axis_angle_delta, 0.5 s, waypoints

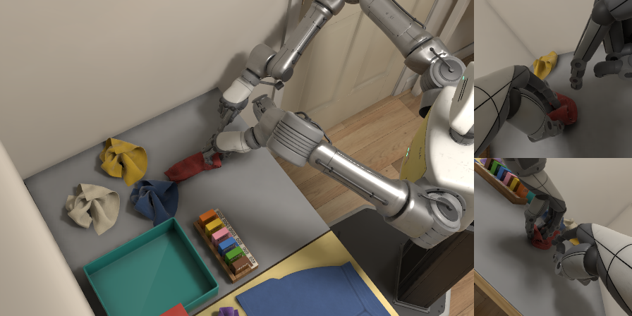R 672 -96 30, 15 30 -94, 43 84 34, 0, tips 27 86 101, 32 119 131, 5 44 71, -10 41 63. L 675 29 23, 28 9 -96, -91 -28 -29, 21, tips 16 -32 134, 25 -70 135, 7 -70 135, -12 -69 131. Base. Camera 452 919 1504, 9 -52 -85, -96 -26 6

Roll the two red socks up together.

right position: 0.0 0.0 0.0; thumb: 0.0 0.0 0.1; index: 0.0 0.0 0.0; middle: 0.0 0.0 0.0; ring: 0.0 0.0 0.0
left position: 0.4 0.1 -0.2; rotation: 0.29 -0.96 0.00 4.2; gripper: 0.5; thumb: 0.1 -1.2 -0.3; index: -0.1 0.6 -0.2; middle: 0.0 0.3 -0.1; ring: 0.0 0.4 0.0
base: 0.0 0.0 0.0
